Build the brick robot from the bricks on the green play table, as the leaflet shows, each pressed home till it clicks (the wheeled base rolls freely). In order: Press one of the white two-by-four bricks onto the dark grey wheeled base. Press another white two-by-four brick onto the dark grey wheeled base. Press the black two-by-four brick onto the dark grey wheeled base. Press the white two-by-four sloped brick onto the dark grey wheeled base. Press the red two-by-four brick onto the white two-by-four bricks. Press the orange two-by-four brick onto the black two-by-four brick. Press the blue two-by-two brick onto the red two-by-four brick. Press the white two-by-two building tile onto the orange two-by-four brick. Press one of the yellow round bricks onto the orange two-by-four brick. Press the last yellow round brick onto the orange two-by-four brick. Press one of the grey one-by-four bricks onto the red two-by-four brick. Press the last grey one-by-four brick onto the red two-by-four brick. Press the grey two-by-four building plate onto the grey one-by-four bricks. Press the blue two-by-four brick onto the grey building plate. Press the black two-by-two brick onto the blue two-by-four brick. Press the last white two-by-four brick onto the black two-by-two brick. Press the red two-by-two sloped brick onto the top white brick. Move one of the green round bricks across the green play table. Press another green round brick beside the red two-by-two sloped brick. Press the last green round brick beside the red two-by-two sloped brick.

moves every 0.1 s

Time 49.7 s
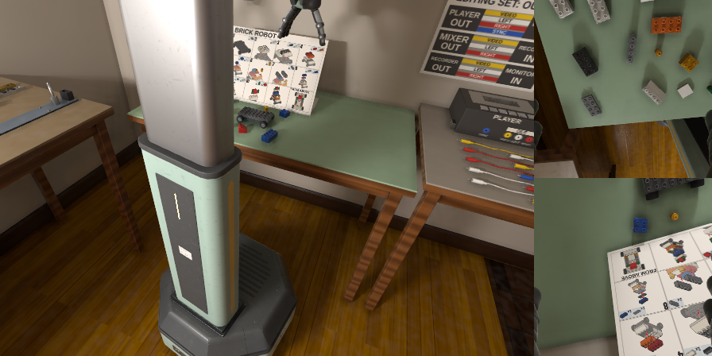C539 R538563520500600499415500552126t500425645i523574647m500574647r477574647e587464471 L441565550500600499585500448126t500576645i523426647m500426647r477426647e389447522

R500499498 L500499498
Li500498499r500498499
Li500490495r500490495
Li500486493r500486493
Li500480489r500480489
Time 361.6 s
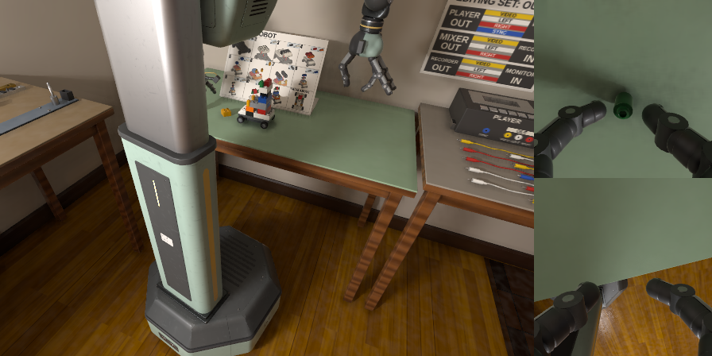C539 R577581467500600500585500447036t500472645i523602629m500526647r477603629e611478410 L444635527501600505472505404026t500524645i523398629m500480647r477397629e382521541

Lt500495500m500506500
Lt500495500m500506500
Lt500495500m500506500
Lt500495500m500506500
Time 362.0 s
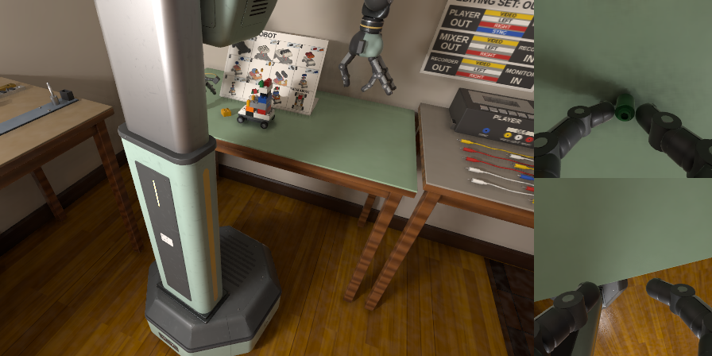C539 R577581467500600500585500447036t500472645i523602629m500526647r477603629e611478410 L444635527502600505472505404016t500519645i523398629m500486647r477397629e382521541

Lt500495500
Lt500495498i500501501m500509496r500501501
Lt500486494i500503503m500523488r500505504
L500499499t500478488i500505504m500534478r500506505
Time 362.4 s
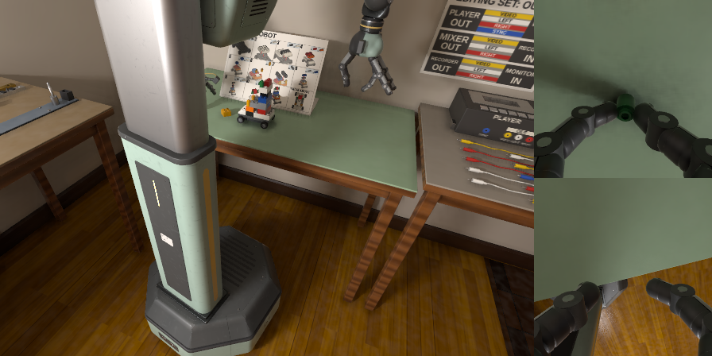C539 R577581467500600500585500447036t500472645i523602629m500526647r477603629e611478410 L444635527502600505472505404010t500517645i523398630m500489647r477398630e382521541

L500493499t500478489i500506505m500533480r500506505
L501483499501502500500t500477488i500506505m500534478r500506505
L505467498500511500500i500506505m500535477r500506505
L510456497500521500500i500507505m500536477r500507505
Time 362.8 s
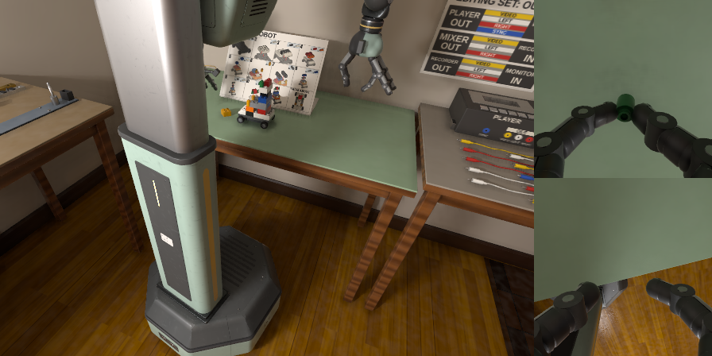C539 R577581467500600500585500447036t500472645i523602629m500526647r477603629e611478410 L445625527503600505461506408009t500515644i523406636m500489646r477406637e380518541

L515457497500530501500i500507504r500507504e509484510
L518466496500537501500i500507504e516487512
L520473496500540501500i500507504r500505503e520489513
L520478496500540501500i500507504r500507504e519494512
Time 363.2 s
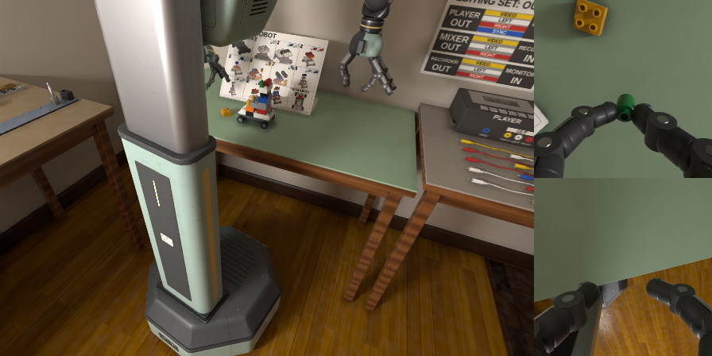C539 R577581467500600500585500447036t500472645i523602629m500526647r477603629e611477410 L454611526504600503418505443009t500515644i523414641m500489646r477413641e385512545

L520480496500540500500i500507504r500507504e519495510
L521482496500541500500i500507503e521494511
L520484496500540500500e524491511
L521485496500540501500i500503502r500503501e527485514
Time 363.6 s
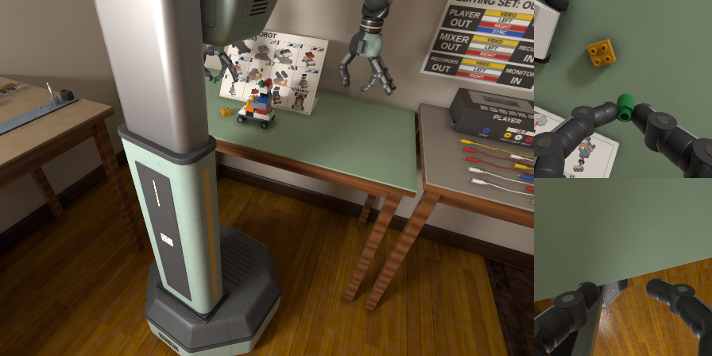C539 R577581467500600500585500447036t500472645i523602629m500526647r477603629e611478410 L462604524505600500400505493008t500515644i523421644m500489646r477419644e394509550

L521486496500541501500e527485513
L520487496500541500500e528486509
L520488496500541500500e529482509
L520488496500540500500e529482508
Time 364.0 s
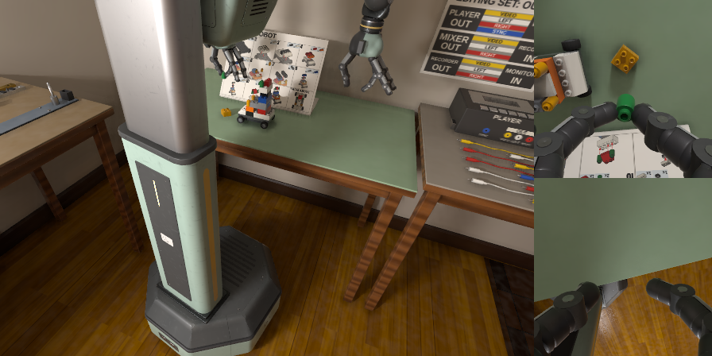C539 R577581467500600500585500447036t500472645i523602629m500526647r477603629e611477410 L472598522504600497420505560008t500515644i523422645m500489646r477422645e406501554

L520489496500540500500e528489505
L520490496500540500500e527490505
L520491496500541500500e529486504
L520491496500541500500e532480502
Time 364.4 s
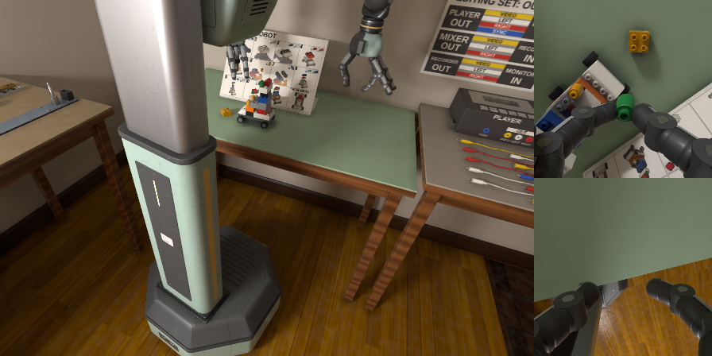C539 R577581467500600500585500447036t500472645i523602629m500526647r477603629e611477410 L481594521501600495470505595008t500515644i523422645m500489646r477422645e419496556

L521491495500541500500e532482501
L520492496501540500500e531488499
L520493496500541499500e527492498
L520493496500541500500e527491498
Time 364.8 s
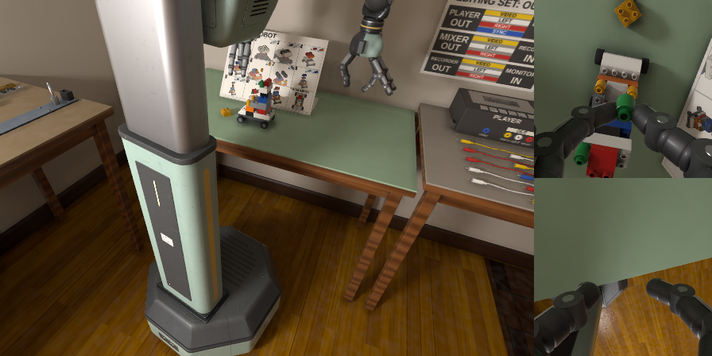C539 R577581466500600500585500447036t500472645i523602629m500526647r477603629e611478410 L490590519498600495531505595008t500515644i523422645m500489646r477422645e432489556

L520493496500541500500e529490496
L519495496500541500500e529491494
L520496496500541500500
L520495495500540499500
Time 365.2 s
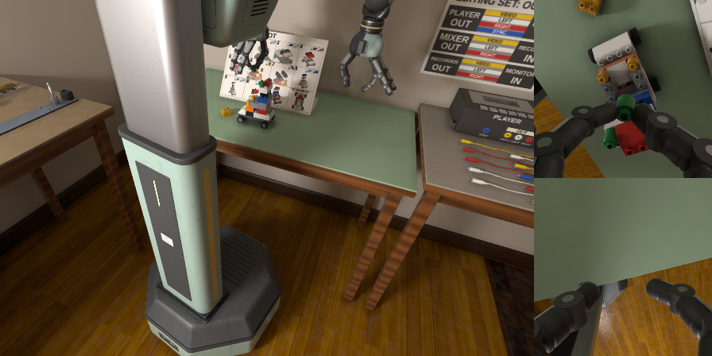C539 R577581466500600500585500447036t500472645i523602629m500526647r477603629e611478410 L499588518495600497580506559008t500515644i523422645m500489646r477422645e445485554

L519496495500540499500
L519498496501541500500
L518502497501539500500e527494490
L516505497500534500500e521495492
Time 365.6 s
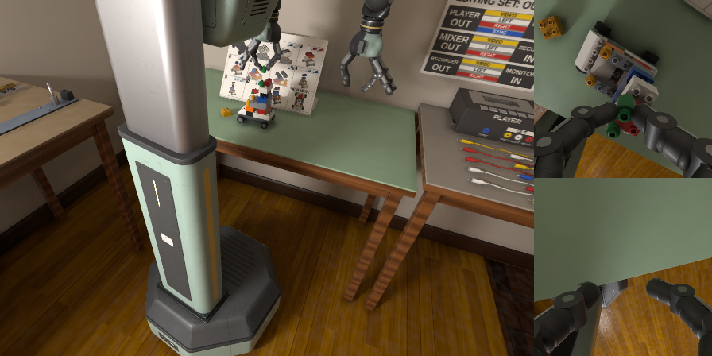C539 R577581466500600500585500447036t500472645i523602629m500526647r477603629e611477410 L507588516494600500599506510008t500515644i523422645m500489646r477422645e456482550

L508504498500520500500
hold
L498500500500501499500
hold
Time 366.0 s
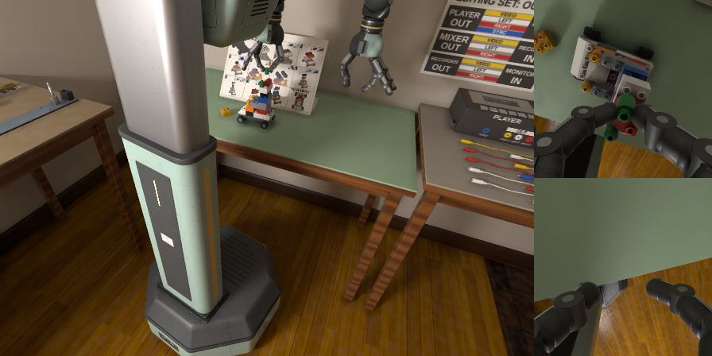C539 R577581466500600500585500447036t500472645i523602629m500526647r477603629e611477410 L510590516495600501599505491008t500515644i523422645m500489646r477422645e459482549

hold
L499499499
hold
hold
L498499500
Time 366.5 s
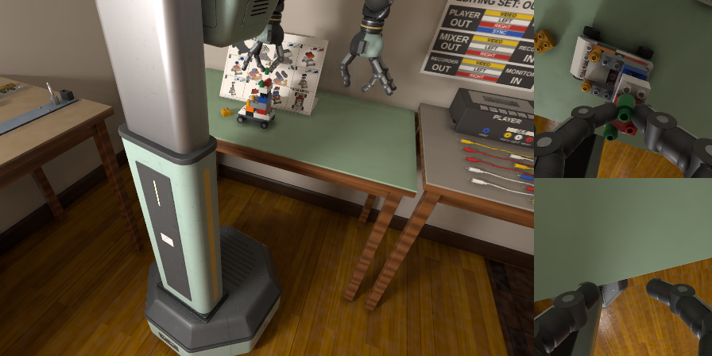C539 R577581466500600500585500447036t500472645i523602629m500526647r477603629e611478410 L510590516495600501599505491008t500515644i523422645m500489646r477422645e459482549

hold
hold
L498499499
hold
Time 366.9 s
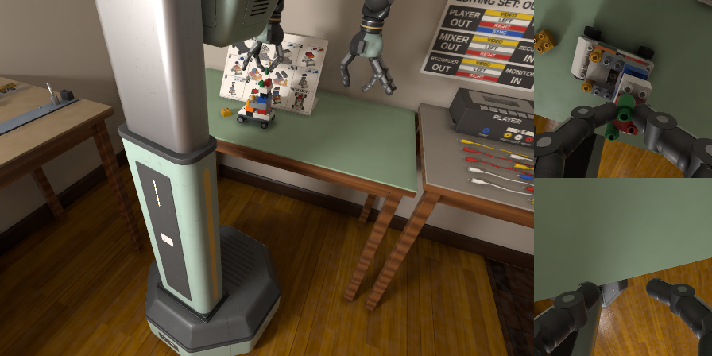C539 R577581466500600500585500447036t500472645i523602629m500526647r477603629e611478410 L509589516495600501600505491008t500515644i523422645m500489646r477422645e458482549

L499501500500500501500
L500504501501500502500
L500507500501500502500
L500509499
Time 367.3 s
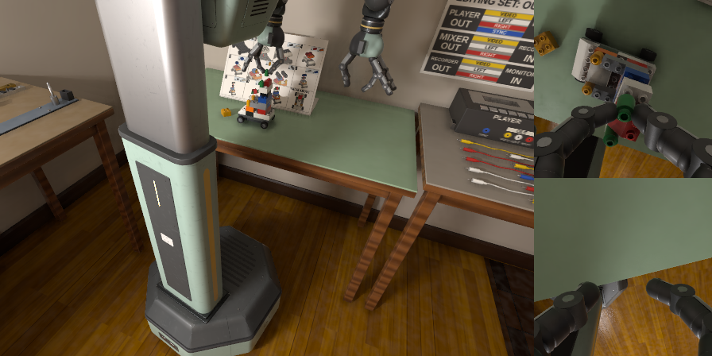C539 R577581466500600500585500447036t500472645i523602629m500526647r477603629e611478410 L510592516492600502599508492008t500515644i523422645m500489646r477422645e461483548

L499510499
L498509500500500500500
L498505500
hold
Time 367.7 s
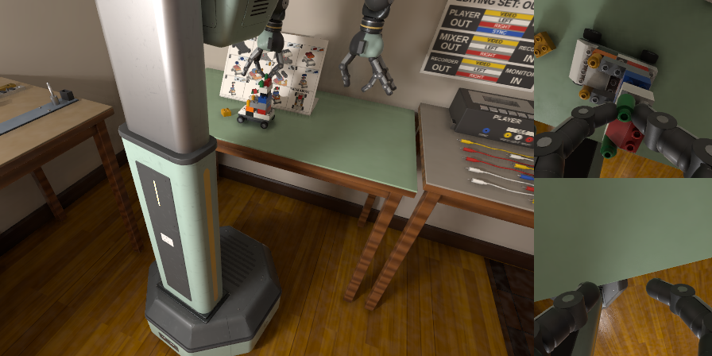C539 R577581466500600500585500447036t500472645i523602629m500526647r477603629e611478410 L510595516492600502599508491008t500515644i523422645m500489646r477422645e462485548

L499500499
hold
hold
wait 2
L498499501
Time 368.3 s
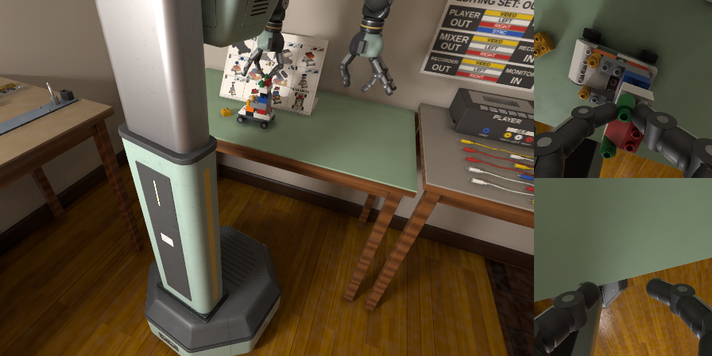C539 R577581466500600500585500447036t500472645i523602629m500526647r477603629e611478410 L510595516492600502599508492008t500515644i523422645m500489646r477422645e462485548

hold
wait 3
L499500499
L499501498
hold
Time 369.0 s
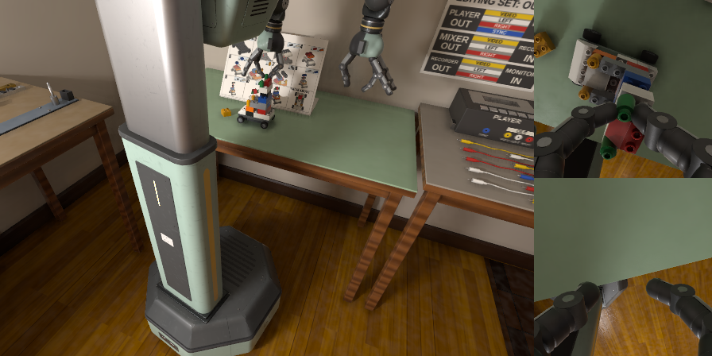C539 R577581466500600500585500447036t500472645i523602629m500526647r477603629e611478410 L510595516492600502599508492008t500515644i523422645m500489646r477422645e462486548

L498501499
L498501500
L498501500
L499501500
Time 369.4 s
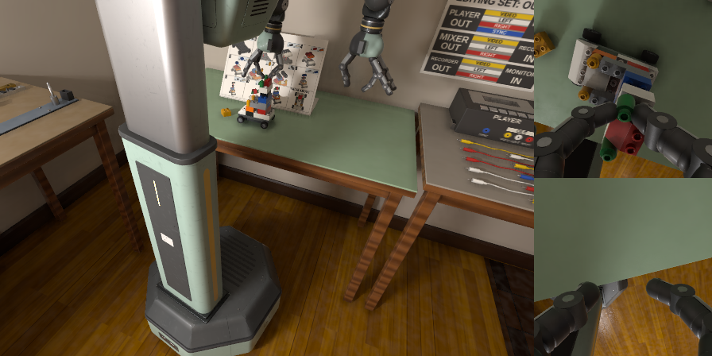C539 R577581466500600500585500447036t500472645i523602629m500526647r477603629e611478410 L510596516492600502599508492008t500515644i523422645m500489646r477422645e462486548

L499502500
L499499500
hold
hold
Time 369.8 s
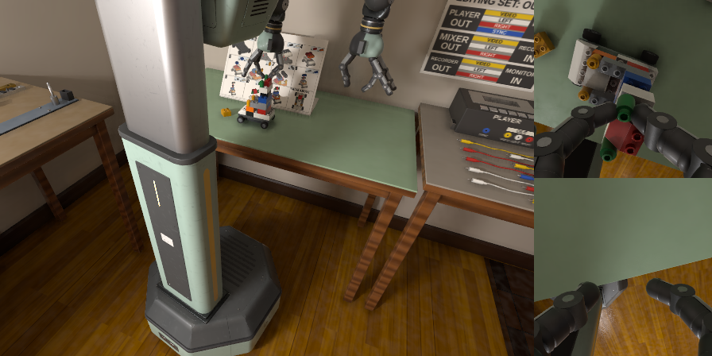C539 R577581466500600500585500447036t500472645i523602629m500526647r477603629e611478410 L510596516492600502599508492008t500515644i523422645m500489646r477422645e462486548

L498500499
hold
hold
hold
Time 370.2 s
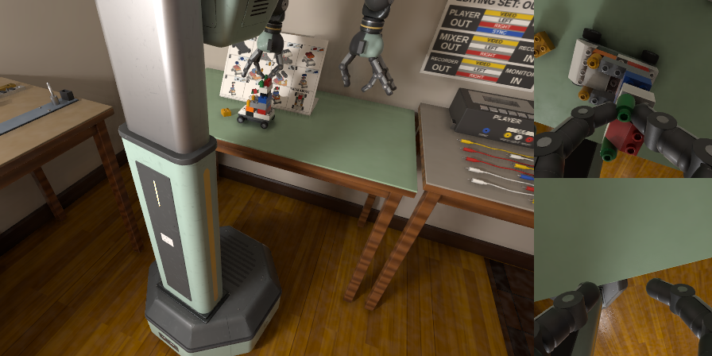C539 R577581466500600500585500447036t500472645i523602629m500526647r477603629e611478410 L510596516492600502599508492008t500515644i523422645m500489646r477422645e462486548

L499499499
hold
L499500499
L499500499
hold
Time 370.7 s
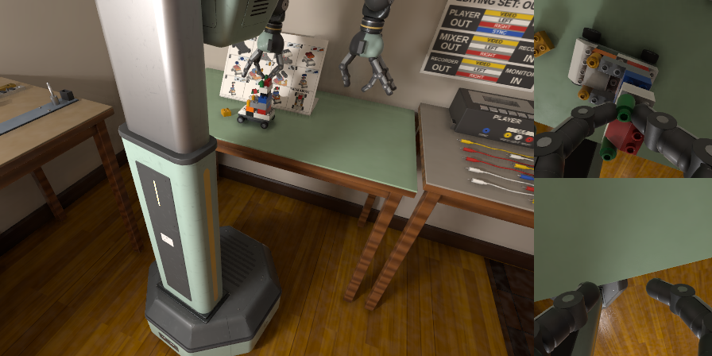C539 R577581466500600500585500447036t500472645i523602629m500526647r477603629e611477410 L510596516492600502599508492008t500515644i523422645m500489646r477422645e462486548

hold
hold
L499500499
L499501499
